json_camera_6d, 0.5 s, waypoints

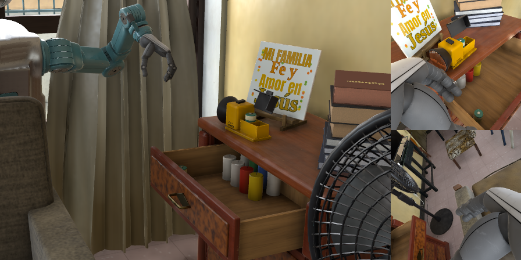R -532 -199 1442, 89 27 36, 9 68 -73, 96, tips 15 -12 123, 21 106 124, 4 106 125. L -126 -176 1827, -13 95 -28, -98 -16 -9, 51, tips 15 -15 124, 21 -80 125, 4 -82 125. Camera 721, 2 -95 -30
{"right": {"position": [-0.532, -0.199, 1.442], "rotation": [0.444, -0.684, -0.579, 0.089, 0.676, -0.731], "gripper": 0.096, "thumb": [0.015, -0.012, 0.123], "index": [0.021, 0.106, 0.124], "middle": [0.004, 0.106, 0.125]}, "left": {"position": [-0.126, -0.176, 1.827], "rotation": [0.129, -0.269, -0.955, -0.983, -0.159, -0.088], "gripper": 0.051, "thumb": [0.015, -0.015, 0.124], "index": [0.021, -0.080, 0.125], "middle": [0.004, -0.082, 0.125]}}

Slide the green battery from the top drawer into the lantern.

{"right": {"position": [-0.532, -0.199, 1.442], "rotation": [0.444, -0.684, -0.579, 0.089, 0.676, -0.731], "gripper": 0.096, "thumb": [0.015, -0.012, 0.123], "index": [0.021, 0.106, 0.124], "middle": [0.004, 0.106, 0.125]}, "left": {"position": [-0.070, -0.050, 1.809], "rotation": [0.036, 0.306, -0.951, -0.986, -0.147, -0.085], "gripper": 0.054, "thumb": [0.015, -0.012, 0.124], "index": [0.021, -0.081, 0.125], "middle": [0.004, -0.081, 0.125]}}
